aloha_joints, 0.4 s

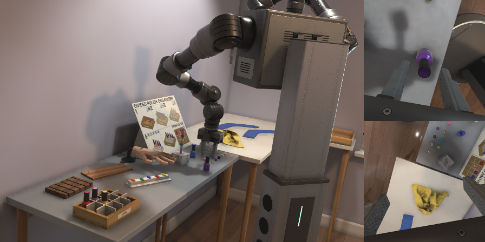R joints 136 2 -137 100 -39 38 -158, 516 -82 507, 0 0 -100, 26 97 0, 110. L joints 61 18 -113 101 -64 -33 -59, 350 131 79, 0 0 -100, -77 -64 0, 44. Torso joints 898. Base. Camera -1186 908 628, 90 -37 -23, -35 -93 10
[1.071, 0.308, -1.965, 1.766, -1.110, -0.570, -1.026, 0.40, 2.369, 0.030, -2.384, 1.747, -0.676, 0.670, -2.762, 1.00, 0.898, 0.000, 0.000, 0.000]

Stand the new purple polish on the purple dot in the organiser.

[1.040, 0.304, -1.974, 1.707, -1.063, -0.574, -1.089, 0.40, 2.369, 0.030, -2.384, 1.747, -0.676, 0.670, -2.762, 1.00, 0.898, 0.000, 0.000, 0.000]
